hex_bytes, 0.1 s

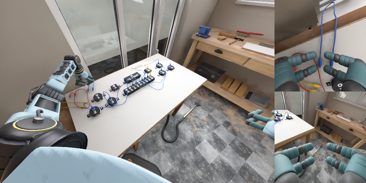R 532 358 180, 36 36 86, 92 -27 -27, 25, tips 19 -21 109, 19 21 109, -19 21 109, -19 -21 109. L -414 540 528, -1 100 0, 96 0 27, 14, tips 19 15 109, 19 -15 109, -19 -15 109, -19 15 109. Base. Head 22 50. Camera 591, 0 76 64, 100 0 0

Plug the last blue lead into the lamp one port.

800800800800800800C588008008008008008008008008008008008007FE7FF856800800800F878007C97DA80085C7C08008507C08007A47C0800800800800800
